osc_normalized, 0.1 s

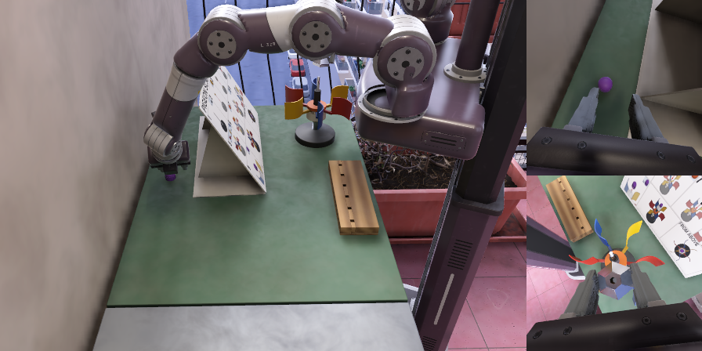R 320 -216 241, -5 53 -85, 100 9 0, 47. L 581 207 75, 33 -54 -78, -85 -53 0, 46. Base. Camera -23 1008 781, 32 -73 -61, -92 -39 -1

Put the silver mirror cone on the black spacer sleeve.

[0.000, 0.000, 0.000, 0.000, 0.000, 0.000, 0.12, 0.054, -0.040, -0.016, -0.001, -0.005, 0.018, 0.03, 0.000, 0.000, 0.000]
